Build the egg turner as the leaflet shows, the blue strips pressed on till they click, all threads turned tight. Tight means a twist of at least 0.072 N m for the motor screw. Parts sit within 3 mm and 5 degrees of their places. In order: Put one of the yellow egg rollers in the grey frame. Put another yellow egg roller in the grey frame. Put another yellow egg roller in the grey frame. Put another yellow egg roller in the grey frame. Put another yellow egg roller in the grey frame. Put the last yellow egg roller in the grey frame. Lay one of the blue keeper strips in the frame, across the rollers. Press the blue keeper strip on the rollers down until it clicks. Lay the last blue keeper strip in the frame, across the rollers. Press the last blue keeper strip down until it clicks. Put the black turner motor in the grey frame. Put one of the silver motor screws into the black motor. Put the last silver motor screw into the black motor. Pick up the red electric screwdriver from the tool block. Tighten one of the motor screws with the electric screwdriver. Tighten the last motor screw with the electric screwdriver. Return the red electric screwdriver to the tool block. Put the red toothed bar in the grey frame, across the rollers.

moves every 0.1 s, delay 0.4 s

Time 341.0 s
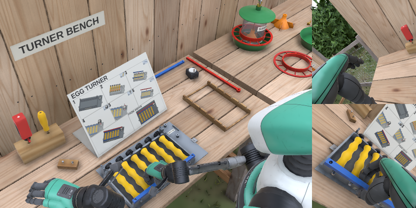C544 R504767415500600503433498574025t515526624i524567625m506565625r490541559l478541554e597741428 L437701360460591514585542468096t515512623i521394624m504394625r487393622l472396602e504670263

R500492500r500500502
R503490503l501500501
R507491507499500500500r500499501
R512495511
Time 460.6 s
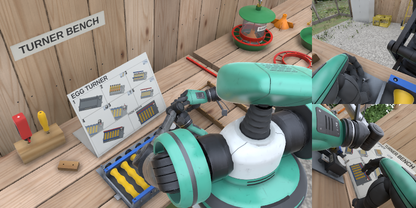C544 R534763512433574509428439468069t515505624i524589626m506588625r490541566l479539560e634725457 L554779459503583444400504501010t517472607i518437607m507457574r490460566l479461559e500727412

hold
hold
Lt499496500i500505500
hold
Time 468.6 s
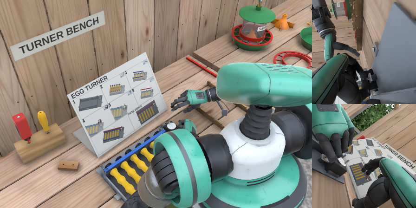C544 R533763512433574509428439468069t515505624i524589626m506588625r490541566l479539560e634725457 L530773484435557550444508418000t518465607i519446608m507457570r490459562l479460556e492741376

L501501500498500509500
hold
hold
hold
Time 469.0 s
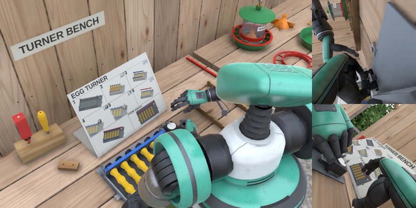C544 R533763512433574509428439468069t515505624i524589626m506588625r490541566l479539560e634725457 L531772484430552549443501418000t518465607i519446608m507457570r490459562l479460556e493742378

L500500499t500498499i500501500
hold
L500501499
hold
L499501500
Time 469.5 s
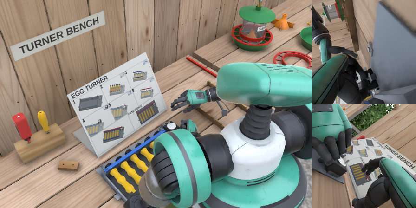C544 R533763512433574509428439468069t515505624i524589626m506588625r490541566l479539560e634725457 L531773484428549549443498418000t518465607i519446608m507457570r490459562l479460556e494742378

L500501500
L500502500500500501500
hold
hold
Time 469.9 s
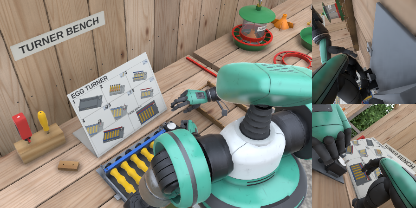C544 R534763512433574509428439468069t515505624i524589626m506588625r490541566l479539560e634725457 L531773484428550549443498418000t518464606i519445609m507457570r490459562l479460556e494742378

hold
L500500500
L500501500
hold
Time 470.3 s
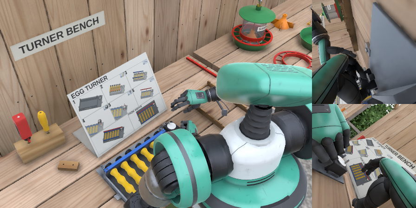C544 R533763512433574509428439468069t515505624i524589626m506588625r490541566l479539560e634725457 L530774484428549549443497418000t518464606i519445609m507457570r490459562l479460556e494742378

hold
hold
hold
Lt500499500i500501500
Lt500501500i500499500
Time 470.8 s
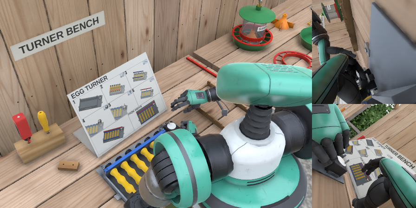C544 R533763512433574509428439468069t515505624i524589626m506588625r490541566l479539560e634725457 L531774484428549549443497418000t518464606i519445608m507457570r490459562l479460556e494742378

Lt500502500i500498500
Lt500503500i500497500
Lt500503500i499497500
Lt500504500i499493500m500500502r500500502l500500501
Lt500502500l500500502
Li500496499m500500502r500500502l500501502
Lm500500502r500500502
Ll500500501
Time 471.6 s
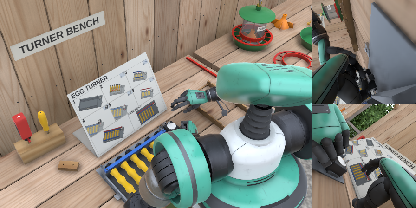C544 R533763512433574509428439468069t515505624i524589626m506588625r490541566l479539560e634725457 L531774484428549549443498418002t518467606i518443609m507457570r490459562l479460556e494742378

Ll500500501
L500499500m499499501
L502496499
L503493498
L504490497
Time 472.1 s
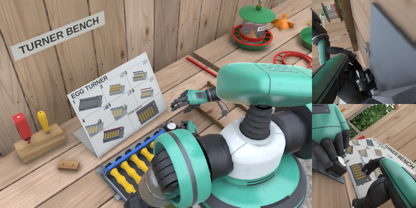C544 R533763512433574509428439468069t515505624i524589626m506588625r490541566l479539560e634725457 L531774484428549549443498418007t518469606i518437608m507457573r490460565l478461559e494742378

L505486496i500501500
L505482496
L504481497
L503488498
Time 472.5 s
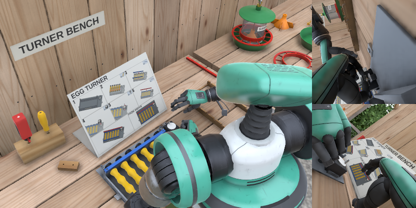C544 R533763512433574509428439468069t515505624i524589626m506588625r490541566l479539560e634725457 L531772484428549548443497418008t518469606i518437608m506456574r490460566l478461559e494742378

hold
L500499500
hold
hold
